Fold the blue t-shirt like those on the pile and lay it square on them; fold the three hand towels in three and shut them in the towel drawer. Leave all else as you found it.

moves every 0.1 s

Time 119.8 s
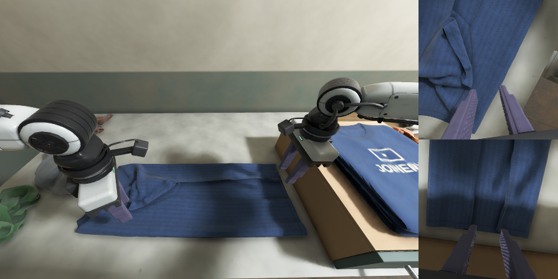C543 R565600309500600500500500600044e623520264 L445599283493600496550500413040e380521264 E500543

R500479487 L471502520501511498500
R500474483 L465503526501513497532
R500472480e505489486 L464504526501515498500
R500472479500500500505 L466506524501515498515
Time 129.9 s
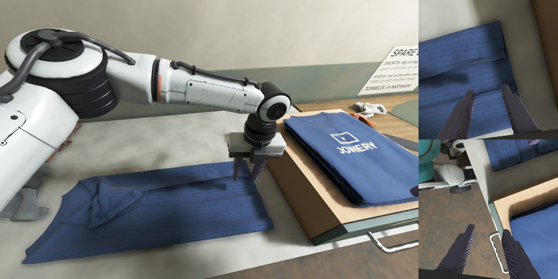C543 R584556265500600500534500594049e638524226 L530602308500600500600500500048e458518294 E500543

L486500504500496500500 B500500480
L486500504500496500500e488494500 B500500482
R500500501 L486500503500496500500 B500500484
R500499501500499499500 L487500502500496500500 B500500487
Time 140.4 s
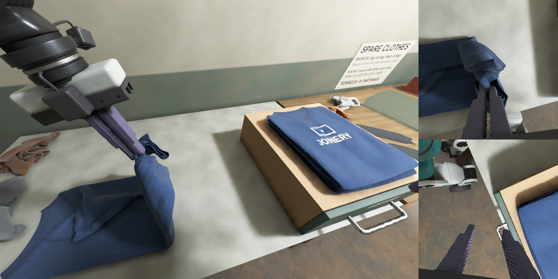C543 R585555266500600500531500595049e638523226 L462560298521598505595478523006e383507261 E500543

L478483495501500498500
L480483495501500498500
L483486496500500498500
L488491498500500498500
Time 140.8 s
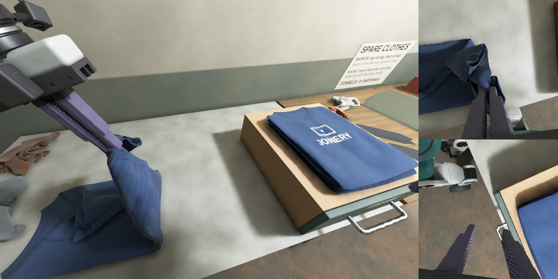C543 R585555266500600500531500595049e638523226 L453554296525597506594474523006e377511253 E500543

L494495499
hold
hold
hold
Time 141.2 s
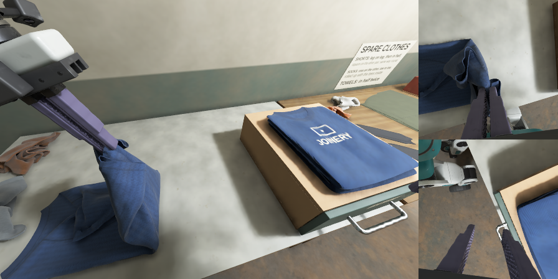C543 R584555266500600500531500595049e638523226 L452553296525597506594474523006e376512252 E500543

hold
hold
hold
hold
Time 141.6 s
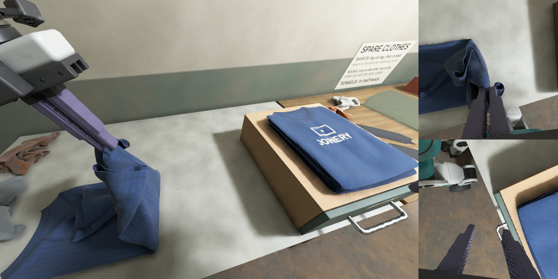C543 R585555266500600500531500595049e638523226 L452553296525597506594474523006e376512252 E500543

L501500501 B500500501
R499500501 L502500501 B500500504
R499500502500499500500 L502500501500501500500 B500500507
R498500503 L502500501 B500500509
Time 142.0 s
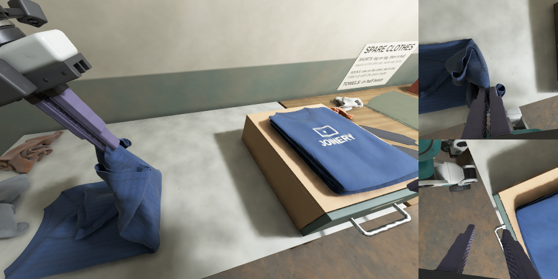C543 R584555267500600500531500595049e638522226 L453553296525597506594474522006e377511253 E500543

R497500503500499500500 L504500502500501500500 B500500511
R497500503500499500500 L506500504500502500500 B500500514
R498500504500499500500 L507500504500503500500 B500500517
R498500504500499500500 L508500504500503500500 B500500519
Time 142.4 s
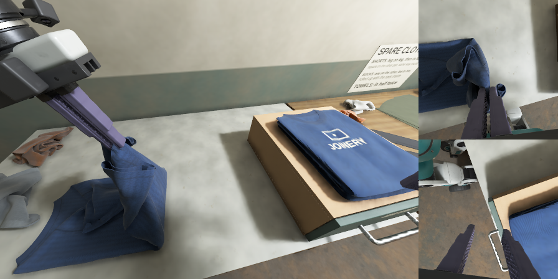C543 R583555268500600500529500596049e637520226 L456553297525597505595474519006e378510256 E500543

R498500503500499500500 L510499505500503500500 B500500520
L511499506500503500500 B500500521
R499500501 L512500506500504500500 B500500521
R499500501 L513500506500504500500e510493509 B500500522
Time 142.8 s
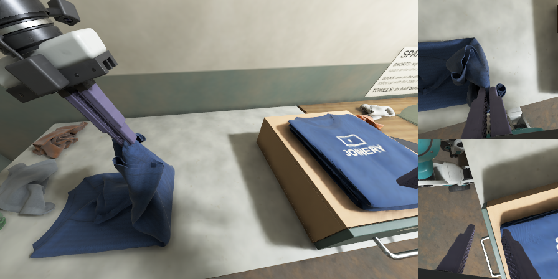C543 R582555269500600500528500596049e637519227 L461553300525597503596475514006e382508260 E500543

R499500501500499500500 L514500506500504499500e510492508 B500500522
L514500506500504499500 B500500522
L514500505500504500500 B500500521
L514499505501504500500 B500500520
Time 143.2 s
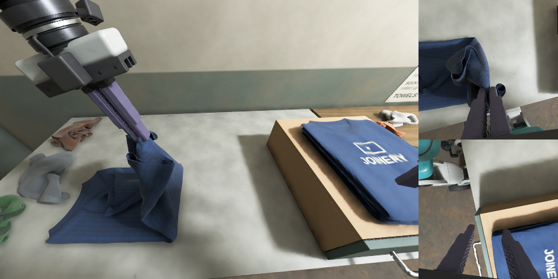C543 R582555269501600500528500596049e637518227 L467553302526597502596474508006e387505264 E500543

R501500499 L514499505501504500500 B500500519
R501500498 L513500504500504500500 B500500517
R502500498501501500500 L512500504500504500500 B500500514
R502500498 L511500504500503500500 B500500512
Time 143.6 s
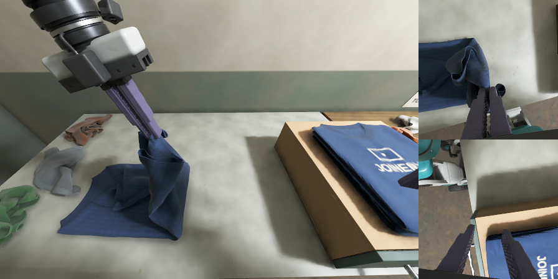C543 R583555268501600500528499596049e637519227 L473553304526597500597474502006e391504268 E500543

R502500497500501501500 L510500503500503499500 B500500510
R502500497 L508500502500503499500 B500500507
R503500497500502500500 L506500502 B500500504
R503500496 L506500501500501500500
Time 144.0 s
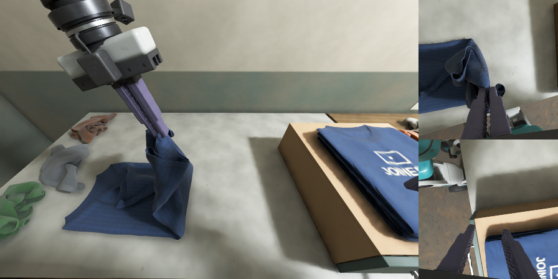C543 R584555267500600500530500595049e638522227 L476553305526597499597474499006e394503271 E500543

R502500497500501500500 L505500501
R502500498 L503499501500501500500
R501500498
L500500500
